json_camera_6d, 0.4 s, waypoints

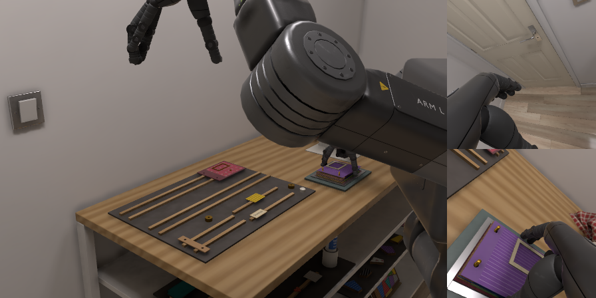R 394 64 1584, -4 93 37, -75 -28 60, 96, tips 15 -12 123, 24 106 124, 7 106 125, -10 40 66, -21 39 60. L -70 -143 710, 0 94 35, 100 3 -8, 96, tips 15 12 123, 21 -106 124, 4 -106 125, -13 -107 122, -28 -104 102. Base. Camera 646, 0 -94 -35
{"right": {"position": [0.394, 0.064, 1.584], "rotation": [-0.661, 0.252, -0.707, -0.749, -0.275, 0.603], "gripper": 0.096, "thumb": [0.015, -0.012, 0.123], "index": [0.024, 0.106, 0.124], "middle": [0.007, 0.106, 0.125], "ring": [-0.010, 0.040, 0.066], "little": [-0.021, 0.039, 0.060]}, "left": {"position": [-0.070, -0.143, 0.710], "rotation": [0.090, -0.348, 0.933, 0.996, 0.034, -0.084], "gripper": 0.096, "thumb": [0.015, 0.012, 0.123], "index": [0.021, -0.106, 0.124], "middle": [0.004, -0.106, 0.125], "ring": [-0.013, -0.107, 0.122], "little": [-0.028, -0.104, 0.102]}, "base": [0.000, 0.000, 0.000]}

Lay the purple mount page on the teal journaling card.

{"right": {"position": [0.394, 0.047, 1.579], "rotation": [-0.655, 0.255, -0.712, -0.755, -0.273, 0.596], "gripper": 0.096, "thumb": [0.015, -0.012, 0.123], "index": [0.024, 0.107, 0.124], "middle": [0.007, 0.106, 0.125], "ring": [-0.010, 0.040, 0.066], "little": [-0.021, 0.039, 0.060]}, "left": {"position": [-0.071, -0.143, 0.710], "rotation": [0.090, -0.347, 0.933, 0.996, 0.034, -0.084], "gripper": 0.096, "thumb": [0.015, 0.012, 0.123], "index": [0.021, -0.106, 0.124], "middle": [0.004, -0.106, 0.125], "ring": [-0.013, -0.107, 0.122], "little": [-0.028, -0.104, 0.102]}, "base": [0.000, 0.000, 0.000]}
